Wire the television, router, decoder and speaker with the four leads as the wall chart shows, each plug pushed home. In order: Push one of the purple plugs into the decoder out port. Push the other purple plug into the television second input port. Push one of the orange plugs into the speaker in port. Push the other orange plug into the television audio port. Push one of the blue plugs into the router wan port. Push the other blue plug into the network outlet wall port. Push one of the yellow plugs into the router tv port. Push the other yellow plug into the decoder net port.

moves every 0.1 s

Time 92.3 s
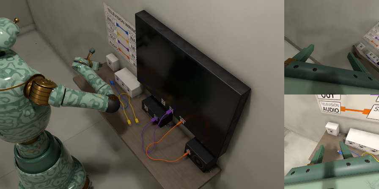C549 R435795570525564572595500468049e465771473 L282842592564506576572462442110e225770545

hold
hold
R502508493500500500497
R507517486501498500493
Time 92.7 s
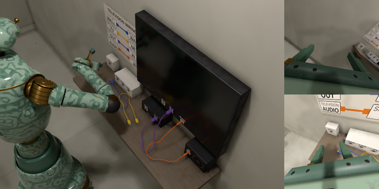C549 R435796569525564572595500468046e465771472 L282842592564506576572462442110e225770545

R514526482504493499500
R521532482507488498496
R528537484508485498500
R531539485508483499496
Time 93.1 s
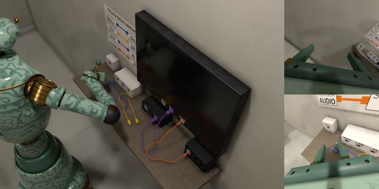C549 R443809563515558580598500482038e466768454 L282842592564506576572462442110e225770545

R533541487505482499500
R532541490500482500497
R528535494495486500500
R522527497492490500500
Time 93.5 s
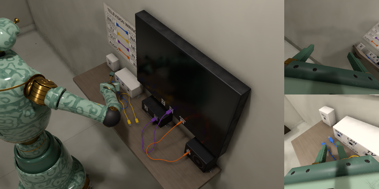C549 R456826558496557582600500505031e468762449 L282842592564506576572462442110e225770545

R515519498492493499500
R511512499494496499500
R505507499
R501503499498500500500
